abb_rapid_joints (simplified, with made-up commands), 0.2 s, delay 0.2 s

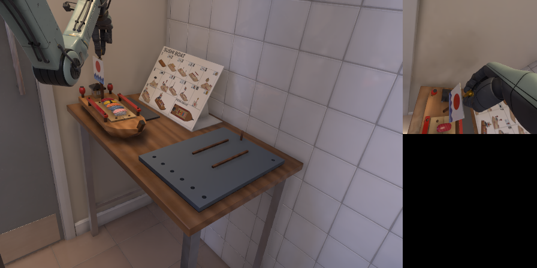R joints -65 24 104 8 -90 -10, 299 581 1109, 1 5 -100, 22 98 5, 9, tips 20 43 149, 31 71 150, 9 70 149, -13 51 71. Torso joints 790. Base. Camera 230 -644 1372, 38 80 -46, 92 -37 10
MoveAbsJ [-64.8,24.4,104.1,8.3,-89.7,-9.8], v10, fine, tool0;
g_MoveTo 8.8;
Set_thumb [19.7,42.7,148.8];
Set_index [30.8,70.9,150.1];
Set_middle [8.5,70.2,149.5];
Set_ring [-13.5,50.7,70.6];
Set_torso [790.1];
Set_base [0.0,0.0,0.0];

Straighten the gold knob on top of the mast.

g_MoveTo 11.8;
Set_thumb [19.6,40.7,149.1];
Set_index [30.8,71.9,150.1];
Set_middle [8.5,71.2,149.5];
Set_ring [-13.5,50.7,70.5];
